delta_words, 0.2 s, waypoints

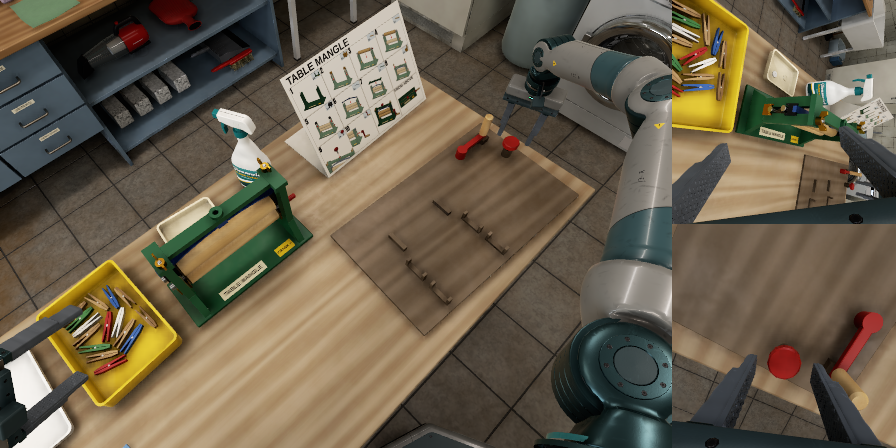R 443 900 765, 0 100 0, -87 0 49, 64. L -455 694 166, 25 62 74, 20 -79 59, 128. Base. Camera 994, -3 87 49, 100 4 0

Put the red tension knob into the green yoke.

R down 18 L right 0 B500500500
